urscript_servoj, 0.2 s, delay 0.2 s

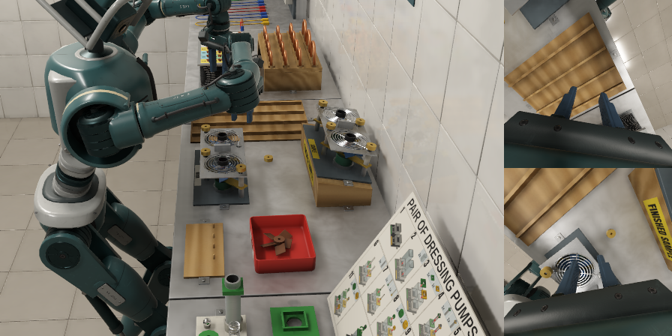R joints 102 -3 -91 84 -79 90 24, 390 102 135, 1 -2 -100, 89 -45 2, 34. L joints 121 79 -103 120 -76 103 -97, 347 351 176, 0 1 -100, -66 75 1, 42. Torso joints 354. Base. Camera 223 -1543 942, 10 86 -51, 99 -12 0
servoj([1.7799, -0.0524, -1.5967, 1.4689, -1.3704, 1.5739, 0.4182]) # right
rq_move(175) # right
servoj([2.1111, 1.3872, -1.7912, 2.0995, -1.3281, 1.7962, -1.6900]) # left
rq_move(158) # left
set_torso([0.354])
set_base([0.000, 0.000, 0.0000])

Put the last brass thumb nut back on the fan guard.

servoj([1.7093, -0.0322, -1.5822, 1.3004, -1.4425, 1.6070, -0.6671]) # right
